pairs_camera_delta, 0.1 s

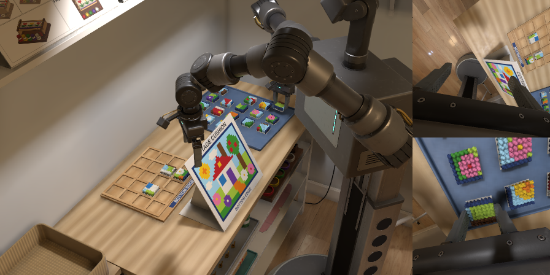R 351 -156 2261, 4 78 62, -76 -38 52, 49. L -41 38 1411, 3 79 61, -29 -58 76, 110. Base. Camera 1330, -3 -79 -61

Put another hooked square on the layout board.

R: position x=-25 y=+2 z=-22 rotation rx=+0.1 ry=+6.4 rz=+5.3 grip=-10 | L: position x=+0 y=+0 z=+0 rotation rx=+0.0 ry=+0.0 rz=+0.0 | base forward=+0 left=+0 turn_left=+0.0
